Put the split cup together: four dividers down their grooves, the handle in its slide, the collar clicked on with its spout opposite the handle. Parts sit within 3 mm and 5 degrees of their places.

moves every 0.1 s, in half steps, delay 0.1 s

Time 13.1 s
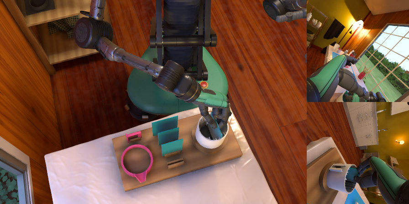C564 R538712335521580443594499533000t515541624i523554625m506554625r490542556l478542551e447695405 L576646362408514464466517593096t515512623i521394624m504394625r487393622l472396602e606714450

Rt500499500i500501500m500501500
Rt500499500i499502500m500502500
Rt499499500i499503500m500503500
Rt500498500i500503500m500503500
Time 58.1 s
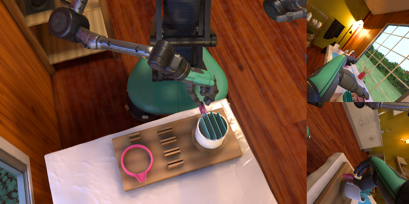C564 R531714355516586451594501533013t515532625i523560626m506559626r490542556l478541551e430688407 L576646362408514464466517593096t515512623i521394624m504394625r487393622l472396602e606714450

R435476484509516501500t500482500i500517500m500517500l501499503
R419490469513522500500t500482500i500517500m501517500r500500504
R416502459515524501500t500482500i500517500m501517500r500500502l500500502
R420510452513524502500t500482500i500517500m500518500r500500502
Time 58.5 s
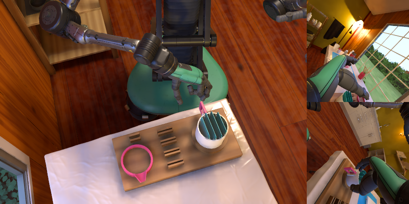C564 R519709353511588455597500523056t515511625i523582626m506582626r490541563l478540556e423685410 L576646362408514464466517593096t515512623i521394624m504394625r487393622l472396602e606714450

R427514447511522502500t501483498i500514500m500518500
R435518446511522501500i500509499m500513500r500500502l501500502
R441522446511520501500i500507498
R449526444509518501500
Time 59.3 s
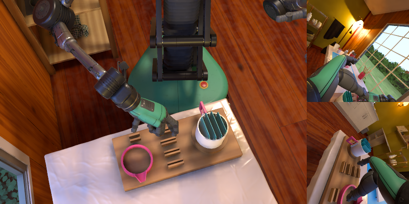C564 R492718331498595468600500494096t516488623i523602626m506606626r490541566l479539559e420682411 L576646362408514464466517593096t515512623i521394624m504394625r487393622l472396602e606714450

R457528443506516500500
R457528443507516502500
R461524448507514502500
R474516469
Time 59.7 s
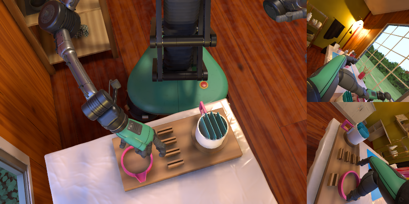C564 R483724319495597475598500483096t516488623i523602626m506606626r490541566l479539559e425682406 L576646362408514464466517593096t515512623i521394624m504394625r487393622l472396602e606714450

hold
R500498500498502501500
hold
R500500500
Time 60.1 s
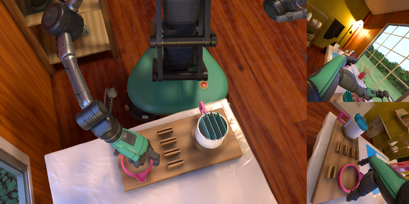C564 R480726315494597476598501479096t516488623i523602626m506606626r490541566l479539559e427682405 L576646362408514464466517593096t515512623i521394624m504394625r487393622l472396602e606714450

hold
hold
hold
R501508502499502503500
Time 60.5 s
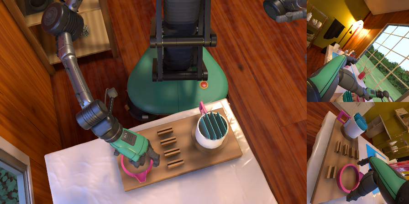C564 R480726314494597476598501479096t516488623i523602626m506606626r490541566l479539559e427682405 L576646362408514464466517593096t515512623i521394624m504394625r487393622l472396602e606714450

R500516500499506503500
R500520500
R500520500
R500520500
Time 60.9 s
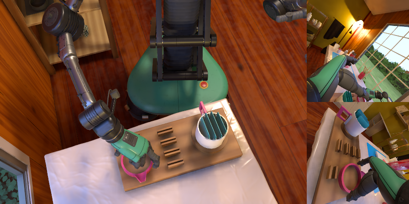C564 R480729315492597476597502476096t516488623i523602626m506606626r490541566l479539559e427683405 L576646362408514464466517593096t515512623i521394624m504394625r487393622l472396602e606714450

R500518500
R500518500
R500518500e500500500
hold
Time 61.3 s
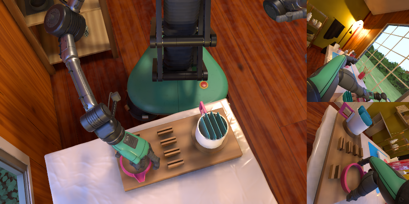C564 R480733315492597476597502476096t515488623i523602625m506606626r490541566l479539559e428684406 L576646362408514464466517593096t515512623i521394624m504394625r487393622l472396602e606714450

R498504501i501505498
hold
Rt499501500i501505498
Ri501505498
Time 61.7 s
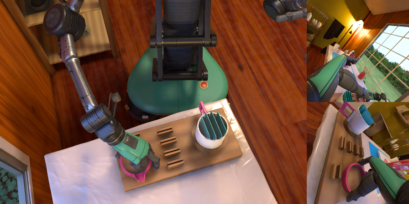C564 R480734315492597476597502476096t515488623i524604625m506606626r490541566l479539559e428684406 L576646362408514464466517593096t515512623i521394624m504394625r487393622l472396602e606714450

Rt500506502i500501500m500496500
Rm500495500
Ri500499500
Ri500501500m500496500
Rt500502501m500496500
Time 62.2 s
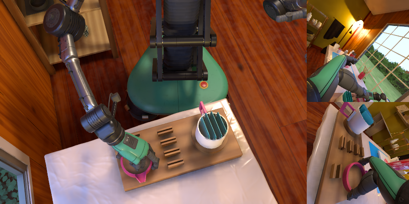C564 R480734315492597476597502476096t515491624i524605624m506602626r490541566l479539559e428684406 L576646362408514464466517593096t515512623i521394624m504394625r487393622l472396602e606714450

Rt500504501i500495501m500499500
Rt501519503i499488503m500493500r500500498l500500499
Rt501534503i499482503m500487500r500500497l500500497
Rt502540502i499482503m500482500
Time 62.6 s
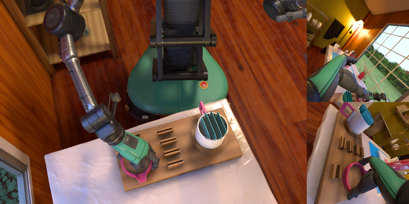C564 R480734315492597476597502476093t515493625i524602625m506601625r490541565l479539559e428684406 L576646362408514464466517593096t515512623i521394624m504394625r487393622l472396602e606714450

R500498500i499481503m500481499r500500497l501500497
R500496500i499480503m500480499r500500497
R500494500l501501498
R500484500r500500497l500501498
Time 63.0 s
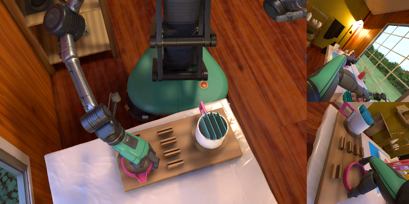C564 R480734315492597476597502476091t515495625i524601625m506601625r490541562l479539555e428684406 L576646362408514464466517593096t515512623i521394624m504394625r487393622l472396602e606714450

R503464501
R512446504r500501497l500500498
R534434512
R556428521i498481503r500501497l500501498
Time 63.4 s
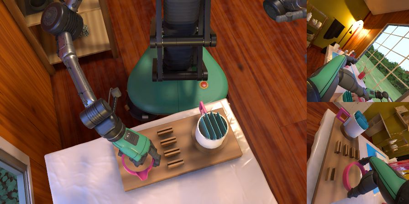C564 R482725315492597476597502476091t515495625i524601625m506601625r490541559l479540553e427682405 L576646362408514464466517593096t515512623i521394624m504394625r487393622l472396602e606714450

R571428526
R578430528
R580432529t501536501r500501499
R582438529
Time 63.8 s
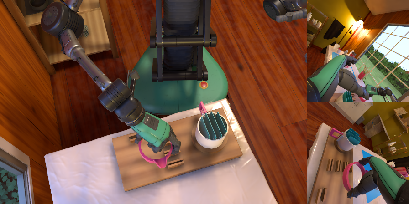C564 R497711321492597476597502476091t515495625i524602625m506601625r490542557l478541551e428679402 L576646362408514464466517593096t515512623i521394624m504394625r487393622l472396602e606714450

R584452528
R584470528e534490476
R581488527e533494480
R577498526
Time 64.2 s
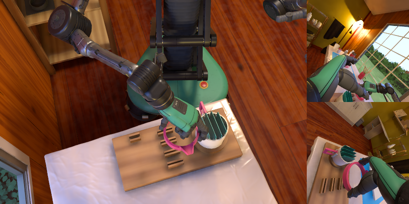C564 R514702327492597476597502476091t515495625i524602625m506601625r490542556l478541551e435677397 L576646362408514464466517593096t515512623i521394624m504394625r487393622l472396602e606714450

R577506526
R574510525
R574510523
R562508521
